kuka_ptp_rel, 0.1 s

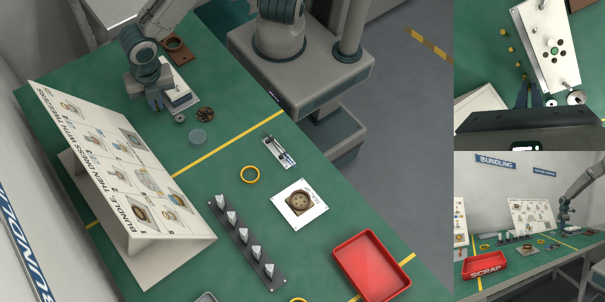R joints -37 20 -35 113 14 52 102, 497 55 29, 0 -1 -100, -95 31 0, 7. Torso joints 345. Camera 697 757 980, -25 -44 -86, -83 56 -5

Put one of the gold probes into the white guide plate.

PTP_REL {A1 -0.07, A2 -0.11, A3 -0.04, A4 -0.07, A5 -0.12, A6 0.18, A7 0.09}
